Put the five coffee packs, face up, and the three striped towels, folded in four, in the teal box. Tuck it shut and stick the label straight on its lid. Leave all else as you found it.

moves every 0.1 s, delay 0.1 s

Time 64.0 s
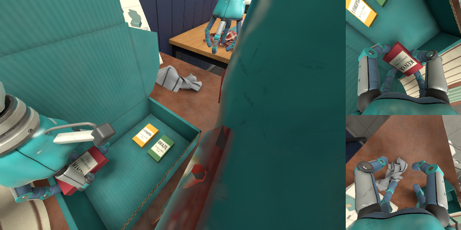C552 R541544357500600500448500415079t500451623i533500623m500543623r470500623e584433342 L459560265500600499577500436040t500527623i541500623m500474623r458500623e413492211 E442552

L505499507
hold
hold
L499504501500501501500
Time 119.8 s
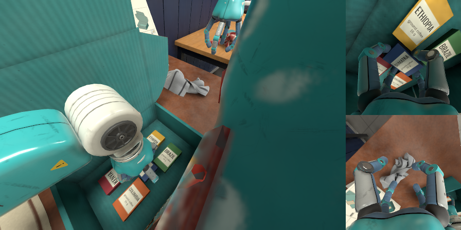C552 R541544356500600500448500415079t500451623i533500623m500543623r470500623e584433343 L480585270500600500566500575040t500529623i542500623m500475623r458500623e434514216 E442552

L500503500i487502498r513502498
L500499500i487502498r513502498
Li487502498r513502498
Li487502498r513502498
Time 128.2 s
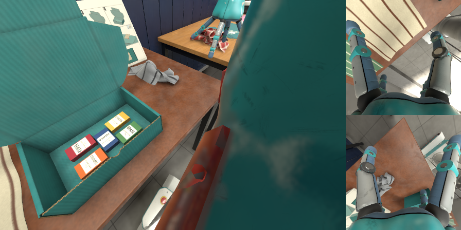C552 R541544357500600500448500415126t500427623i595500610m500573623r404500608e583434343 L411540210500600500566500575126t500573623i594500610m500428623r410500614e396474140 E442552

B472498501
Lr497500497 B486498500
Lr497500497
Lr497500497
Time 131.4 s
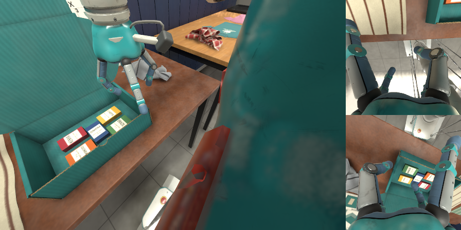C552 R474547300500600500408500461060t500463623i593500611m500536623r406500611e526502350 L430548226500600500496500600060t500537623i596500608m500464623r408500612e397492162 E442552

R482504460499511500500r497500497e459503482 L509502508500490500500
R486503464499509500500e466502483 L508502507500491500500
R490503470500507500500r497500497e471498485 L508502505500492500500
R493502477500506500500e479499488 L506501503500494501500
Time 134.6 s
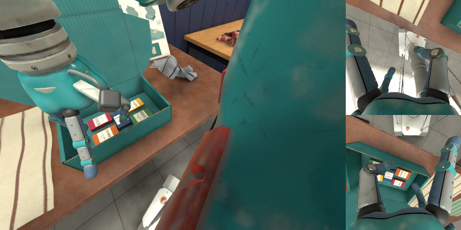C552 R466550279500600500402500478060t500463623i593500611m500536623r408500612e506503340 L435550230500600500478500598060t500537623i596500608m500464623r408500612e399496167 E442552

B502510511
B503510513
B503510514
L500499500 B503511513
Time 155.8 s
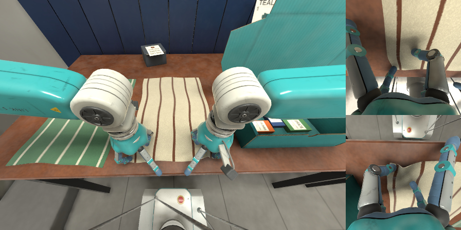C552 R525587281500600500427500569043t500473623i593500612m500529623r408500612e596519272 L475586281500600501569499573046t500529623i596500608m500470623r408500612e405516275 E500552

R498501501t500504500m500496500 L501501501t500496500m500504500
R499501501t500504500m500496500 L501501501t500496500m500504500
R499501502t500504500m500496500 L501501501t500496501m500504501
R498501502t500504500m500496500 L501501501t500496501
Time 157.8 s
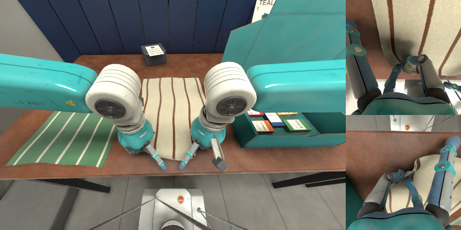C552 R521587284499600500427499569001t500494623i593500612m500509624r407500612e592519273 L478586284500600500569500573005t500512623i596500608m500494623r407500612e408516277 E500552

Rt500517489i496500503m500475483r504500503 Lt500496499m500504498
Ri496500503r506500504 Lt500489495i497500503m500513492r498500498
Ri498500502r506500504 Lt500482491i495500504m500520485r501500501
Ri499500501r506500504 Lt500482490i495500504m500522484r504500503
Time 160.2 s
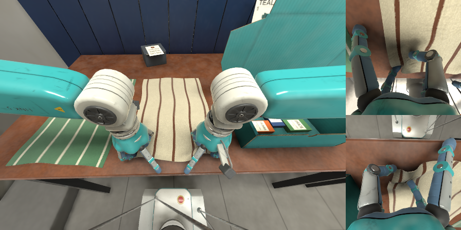C552 R525588281500600500427500569036t500473621i588500615m500522621r410500613e595519272 L476587281500600501569499573028t500524621i585500617m500482620r416500618e405516275 E500552

R502500498i502500499m500501501r504500503 L497501497i500500499r498500499
R502501498i503500498m500501501r501500501 L497501497t500501501i504500498m500497501r497500497
R502501497t500498501i501500499m500501501r498500499 L497502497t500501501i506500496r495500496
R503501497i502500499m500501501r497500498 L497501497i506500496m500497501r495500496
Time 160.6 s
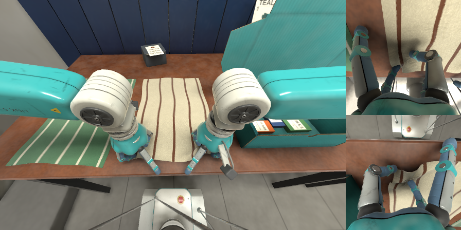C552 R525588281500600500427499569036t500474622i590500614m500523622r412500615e596519271 L475587281501600501569499573031t500525622i588500615m500481621r414500616e404516275 E500552

Ri502500498r496500497 L497501497i505500496r495500496
R502501498m500500501r496500497 Lt500500501i506500495m500498501r496500497
Rt500498501i502500498 Lr497500498
Ri502500498r497500498 Lr497500498
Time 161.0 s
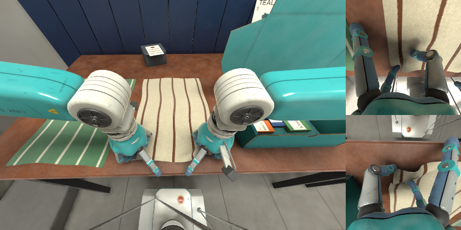C552 R526587281499600500427499569039t500472622i592500612m500525623r408500612e597519271 L475586280501600501569499573034t500527623i591500613m500479622r407500612e404516275 E500552

Li504500497
Ri502500499 L498502498r499500499
Rr499500499
R501498499t500502500m500496499 L498499498t500497499m500503499
R501492499t500507498i498500501m500488496r501500500 L499493499t500491497i499500500m500510496r502500502
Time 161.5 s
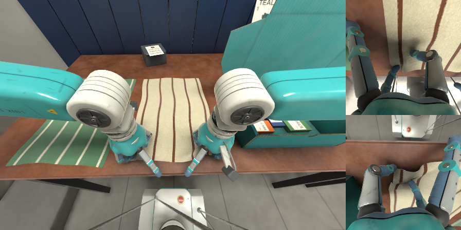C552 R526587281499600500427499569039t500472623i595500610m500525623r406500611e597519271 L475586280501600501569499573035t500527623i594500610m500479622r406500611e404516275 E500552

R501484499500499499500t500513495i496500503m500480491r502500502 L500485500499501501500t500486494i497500503m500518491r505500504
R500477498500497499500t500514494i495500504m500480490r504500503 L500478499499504501500t500486494i495500504m500518491
R500477498500493499500t500511496i495500504m500486493r504500503 L500479498499507501500t500505503i503500497m500491505r498500498
R500486498499493500500t500492504i505500496m500511507r494500495 L500487498499507500500t500508505r494500495
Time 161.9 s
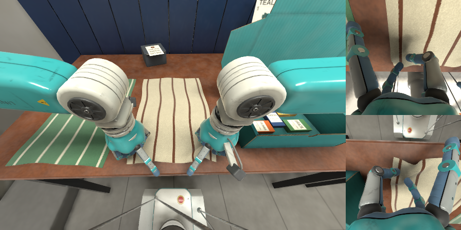C552 R526580280501600500425500566006t500486618i591500613m500506614r410500614e598516274 L474580280499600500572501570004t500513617i591500613m500495615r410500614e403513277 E500552

Rt500491506m500518510r494500495
Rr494500495 Lm500493502
Rr497500497 Lt500499500
R500499498500497500500 L500499499500503500500t500499500
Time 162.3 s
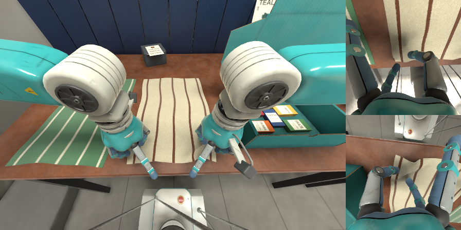C552 R526578280500600499422501562028t500479623i595500609m500520623r405500610e598515274 L474578279499600499575501566029t500522623i596500608m500479623r404500609e403512278 E500552

R500499497500494500500 L500499498500506500500t500501500
R499499497500491500500 L500499497501509500500t500501500
R499499496500488500500 L501499496501512499500
R498499495501485500500 L501499495500514499500
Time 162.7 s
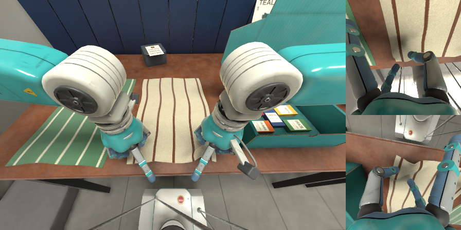C552 R526578279500600499416501554030t500479623i596500609m500521623r404500609e598514275 L474578279499600500582501558030t500522623i596500608m500479623r404500609e403511279 E500552

R498500495501484500500 L500500495500516500500
R499501494500483500500 L500500495500517500500
R499501494500482500500 L501500495500517500500
R499503495500482500500 L501502495500517499500
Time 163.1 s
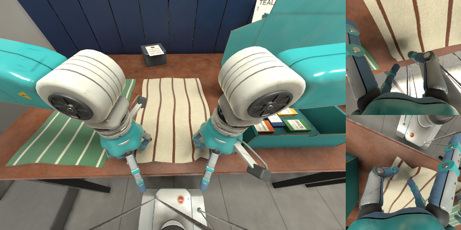C552 R525579277500600500405500530030t500479623i596500609m500522623r404500608e597512277 L474578277500600500593500536030t500522623i596500608m500479623r404500609e404509281 E500552

R498505495500483500500 L501505495500517499500
R499508495500485500500 L500508496500516500500
R499510496500487500500 L500509496500513500500
R499508497500490500500 L500507497500510500500
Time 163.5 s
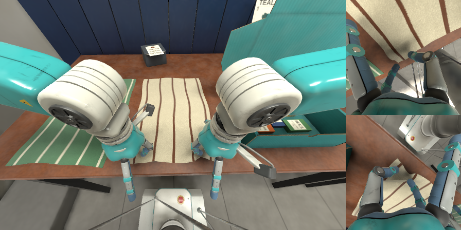C552 R525582275500600500400500506030t500479623i596500609m500522623r404500608e595512278 L475581275500600500599500512030t500522623i596500608m500479623r404500609e405508281 E500552

R499506498500493500500 L500505498500507500500
R500503499 L500502499500504500500
R500500499500499500500
hold
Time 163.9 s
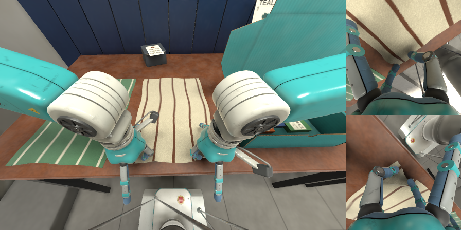C552 R524585274500600500400500497030t500479623i596500609m500522623r404500608e595512278 L475584274500600500600500502030t500522623i596500608m500479623r404500609e406508282 E500552

hold
hold
R500500500 L501500500
R500501501 L500501499
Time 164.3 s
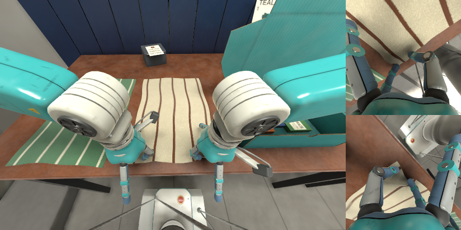C552 R524585274500600500400500497030t500479623i596500609m500522623r404500608e595512278 L475584274500600500600500503030t500522623i596500608m500479623r404500609e406508282 E500552

R500501502 L500502499
R500501502
R500501501 L500501499
R501502500 L500502499
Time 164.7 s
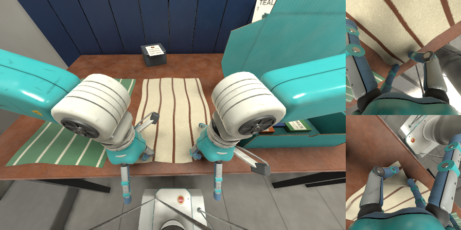C552 R524586275500600500400500497030t500479623i596500609m500522623r404500608e594512278 L475585274500600500600500503030t500522623i596500608m500479623r404500609e406509281 E500552

R500502499 L500502499
R500501499 L500501499
R500501499 L500501500
R500502500 L500501500
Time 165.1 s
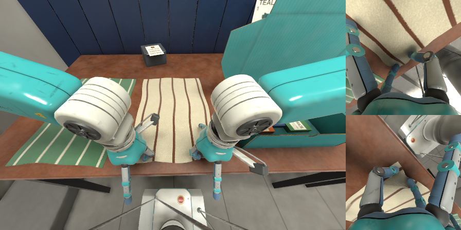C552 R524587275500600500400500497030t500479623i596500609m500522623r404500608e594513278 L475586274500600500600500503030t500522623i596500608m500479623r404500609e406509281 E500552

R500502500 L500501499
Rm500501500 L500502499
hold
hold
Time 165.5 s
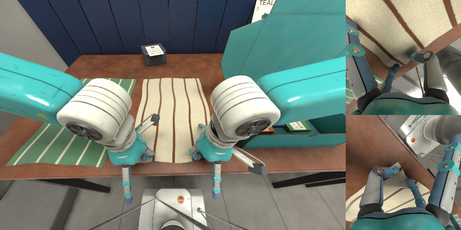C552 R524587275500600500400500497029t500479623i596500609m500521623r404500608e594513278 L475586274500600500600500503029t500521622i596500608m500479623r404500609e406510281 E500552

Lt500501501m500499501
Rt500499501m500501501
hold
hold
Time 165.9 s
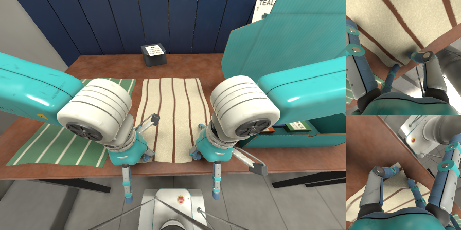C552 R524587275500600500400500497029t500479623i596500609m500521623r404500608e594513278 L475586274500600500600500503029t500521623i596500608m500479623r404500609e406510281 E500552

Rt500504500m500496500 Lt500496501m500504501
R499501499t500505500 L500501500m500504500
R498501499t500505500m500496500 L501501500t500495500m500505500
R498501499t500504500m500496500 L501501500t500495500m500505500
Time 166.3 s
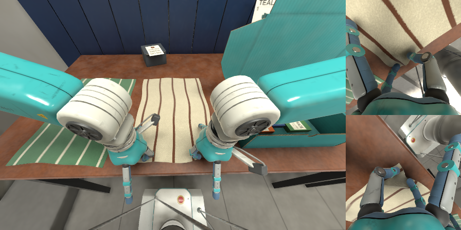C552 R524587275500600500400500497022t500483623i596500609m500518623r404500608e594513278 L476586274500600500600500503022t500517623i596500608m500481623r404500609e407510281 E500552

R498501499t500504500m500496500 L501501500t500495500m500505500
R498501499t500504501m500496501 L501501499t500495500m500505500
R498501499t500504501m500496501 L501501499t500495500m500505500
R498501500t500504500m500496500 L501501500t500495500m500505500
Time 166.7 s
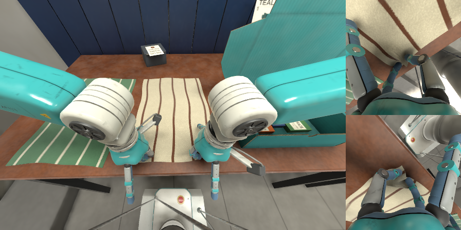C552 R523587275500600500400500497012t500488623i596500609m500514623r404500608e593513278 L476586274500600500600500503011t500511623i596500608m500487623r404500609e408510281 E500552

Rt500505500m500495500 L501501500t500496500m500505500
R499501499t500504500m500495500 L501502500t500495500m500505500
R498501499t500504500 L501501500t500496500m500505500
Rt500504500m500495500 L501501500t500500501m500503500
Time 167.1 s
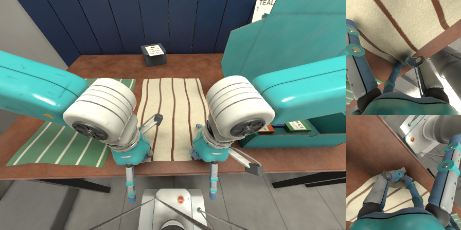C552 R522587275500600500400500497002t500494623i596500609m500509623r404500608e592513278 L477586274500600500600500503001t500506623i596500608m500492623r404500609e408510281 E500552

R499502500m500495500 L501502500t500494496i500500501m500509495r501500501
Rt500499500m500494500 Lt500487492i498500502m500518489r504500504
R500502500t500507496m500491495r501500501 L500501499t500483489i495500504m500524483r505500504
Rt500514492i497500502m500483489r504500503 Li495500504r506500505
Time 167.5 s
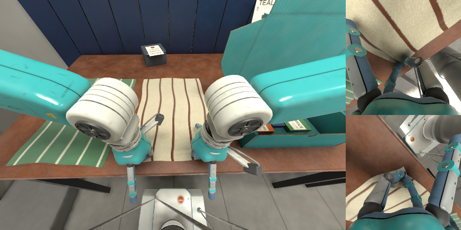C552 R521587275500600500400500497000t500493624i596500609m500506624r404500608e592513278 L478586275500600500600500503000t500505623i595500609m500493623r406500610e409510282 E500552

R501501500t500520488i494500505m500476482r505500504 Li495500504m500523484r506500505
Rm500476483r505500504 L500501499i495500504r504500503
Ri495500504r505500504 Li495500504r503500502
Ri495500504r505500504 Li494500504
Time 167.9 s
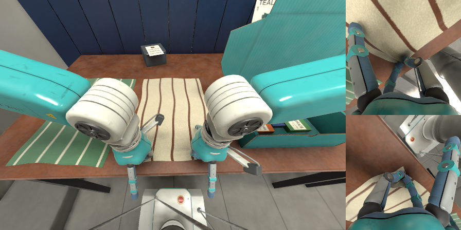C552 R521587275500600500400500497000t500494624i591500613m500507624r409500612e592513278 L478586274500600500600500503000t500505623i589500614m500493623r413500616e409510281 E500552

Ri494500504r506500504 Li494500504r502500501
Ri495500504r506500504 Li494500503r502500501
Rr506500503 Li494500503r503500502
R501498499i497500502r506500503 L499499500i494500503r504500502
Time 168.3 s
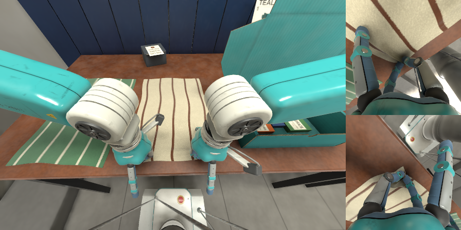C552 R521587275500600500400500497000t500494624i585500617m500507624r415500617e592513278 L478586274500600500600500503000t500505623i582500619m500493623r416500618e409510281 E500552

R501493500i499500501r506500503 L499494500i495500503
R501486501 L499487500i496500502r502500501
R501480502r504500502 L499481501r503500501
R501475501i501500499r504500502 L499476501
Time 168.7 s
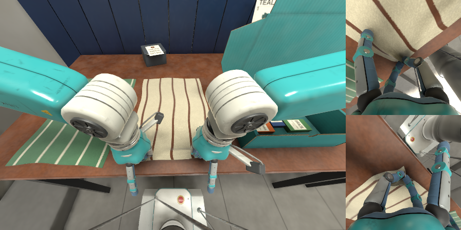C552 R522583276500600500400500497000t500494624i584500618m500507624r422500620e593511279 L477583274500600500600500503000t500505623i576500621m500493623r420500620e408508283 E500552

R501470500 L499471500r503500501
R501468499 L499469500r503500501
R500468499 L500468499
R500467499 L500468499
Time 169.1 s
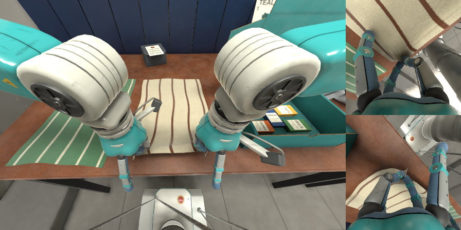C552 R522570276500600500400500497000t500494624i581500620m500507624r425500622e594505283 L477570275500600500600500503000t500505623i576500622m500493623r424500621e407502286 E500552

R500467498 L500468499
R500468497 L500467498
R500468498 L500467498
R501468498 L500468498
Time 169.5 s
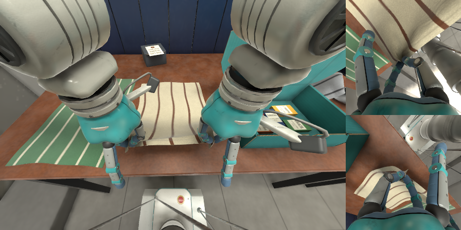C552 R522556275500600500400500497000t500494624i581500620m500507624r425500622e594499286 L477556274500600500600500503000t500505623i576500622m500493623r425500622e406495289 E500552

R500468497 L500468498
R500468497 L500467498
R500468497 L500467498
R500468497 L500468498
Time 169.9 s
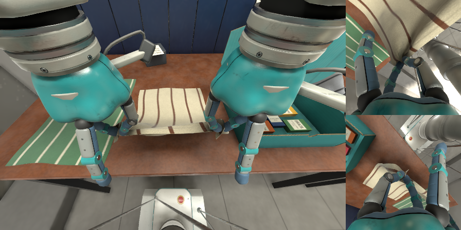C552 R522542275500600500400500497000t500494624i581500620m500507624r425500622e593492290 L477542274500600500600500503000t500505623i576500622m500493623r425500622e407487292 E500552

R500468497 L500468497
R500469497e496472509 L500469497
R501473497e498467509 L500473497
R501478497e498479505 L500478498
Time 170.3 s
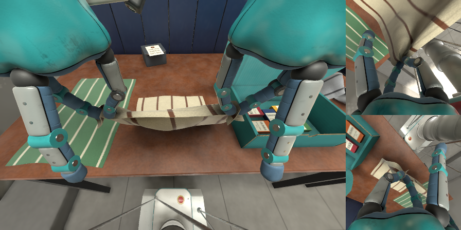C552 R522529274500600500400500497000t500494624i581500620m500507624r425500622e592481293 L477529273500600500600500503000t500505623i576500622m500493623r425500622e408479294 E500552

R500484498e497490502 L500484498
R500489499 L500489498
R500495499 L500495499
hold
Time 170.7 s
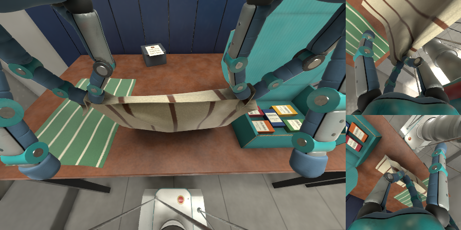C552 R522523274500600500400500497000t500494624i581500620m500507624r425500622e591477294 L477523272500600500600500503000t500505623i576500622m500493623r425500622e409476295 E500552

hold
R500499499
hold
hold
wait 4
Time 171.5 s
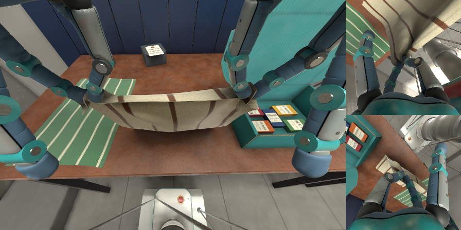C552 R522523274500600500400500497000t500494624i581500620m500507624r425500622e591478294 L477523272500600500600500503000t500505623i576500622m500493623r425500622e409477295 E500552

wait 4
R499496499 L498496499
R497494499 L497494499
R495492498 L495492499
R494490498 L494490498
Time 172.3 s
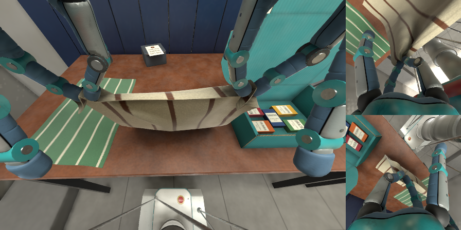C552 R521522273500600500400500497000t500494624i581500620m500507624r425500622e590476295 L476522272500600500600500503000t500505623i576500622m500493623r425500622e407475295 E500552

R493488499 L493488498
R493488499e490485503 L493487498
R493488498e493480504 L493488498
R494490498e494483503 L494490498
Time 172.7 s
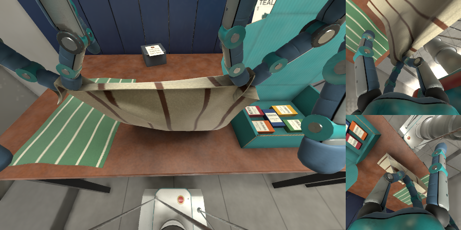C552 R518517273500600500400500497000t500494624i581500620m500507624r425500622e586471296 L473517272500600500600500503000t500505623i576500622m500493623r425500622e405472294 E500552

R496492498 L495492499
R498494499 L497494499
R499496499 L499496499
hold
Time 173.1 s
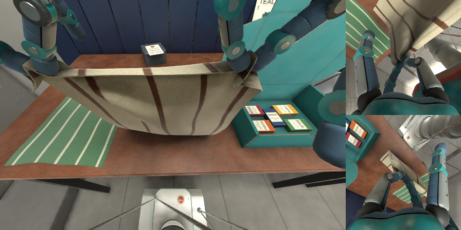C552 R516513273500600500400500497000t500494624i581500620m500507624r425500622e585467297 L472513272500600500600500503000t500505623i576500622m500493623r425500622e403470294 E500552

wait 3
R500499499
hold
R500500498
hold
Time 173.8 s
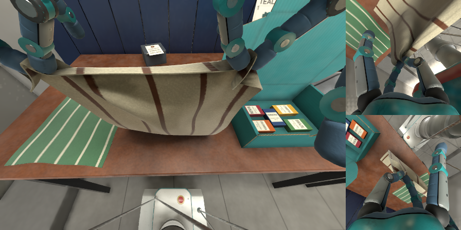C552 R516514273500600500400500497000t500494624i581500620m500507624r425500622e585467297 L472513272500600500600500503000t500505623i576500622m500493623r425500622e403470294 E500552

R500499499
hold
hold
R501501497 L500502497
R501504495 L500505495
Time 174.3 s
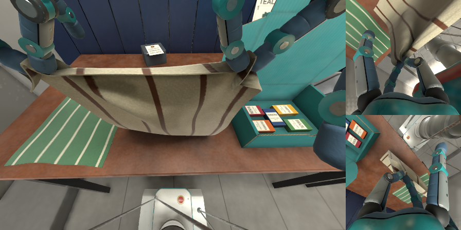C552 R516514273500600500400500497000t500494624i581500620m500507624r425500622e585467297 L472513272500600500600500503000t500505623i576500622m500493623r425500622e403470294 E500552

R500508493 L500508493
R500511492 L500511492
R501514492 L500514491
R501517492 L500517491
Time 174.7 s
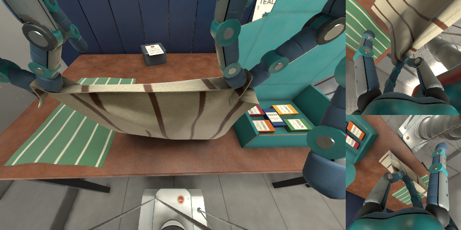C552 R516518270500600500400500497000t500494624i581500620m500507624r425500622e584471297 L472518269500600500600500503000t500505623i576500622m500493623r425500622e404474294 E500552

R500519492 L500518492
R500518493 L499518493
R501518494 L499519494
R501519495 L500519495
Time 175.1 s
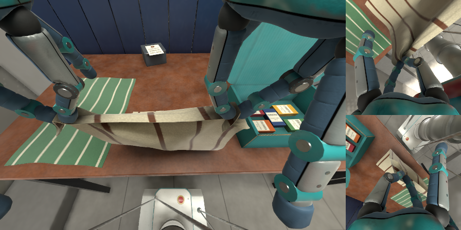C552 R517527267500600500400500497000t500494624i582500620m500507624r425500622e583477296 L472527266500600500600500503000t500505623i576500622m500493623r425500622e405481293 E500552

R500517496 L500516496
R500514498 L500514497
R500510499 L500511498
R500507499 L500507499
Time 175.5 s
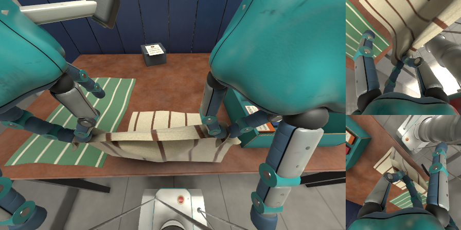C552 R517534266500600500400500497000t500494624i582500620m500507624r425500622e583481295 L472534265500600500600500503000t500505623i576500622m500493623r425500622e405486292 E500552

R500503499 L500503499
hold
hold
hold
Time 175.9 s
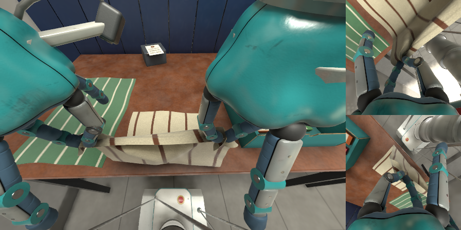C552 R516536266500600500400500497000t500494624i582500620m500507624r425500622e583482295 L472536265500600500600500503000t500505623i576500622m500493623r425500622e404487291 E500552

hold
hold
hold
hold
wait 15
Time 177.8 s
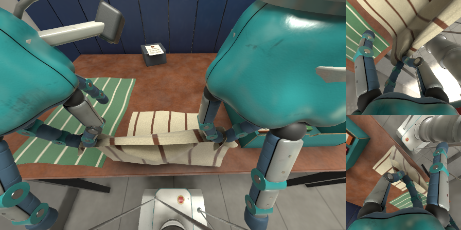C552 R517536266500600500400500497000t500494624i582500619m500507624r425500622e583482295 L472536265500600500600500503000t500505623i576500622m500493623r425500622e404486291 E500552

hold
R501500503 L500500504
R501502508 L500501510
R501504514500501499500 L500503515
R500505517 L500505518
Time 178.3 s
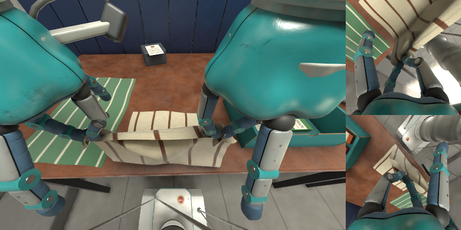C552 R517537269500600500400500498000t500494624i583500619m500507624r425500622e585482295 L472537269500600500600500503000t500505623i576500622m500493623r425500622e403486291 E500552

R500507520500501500500 L500507521500501500500
R501509523 L500508523e495496498
R502510523501501500500 L501510524500501500500
R501511523501501500500 L501511525
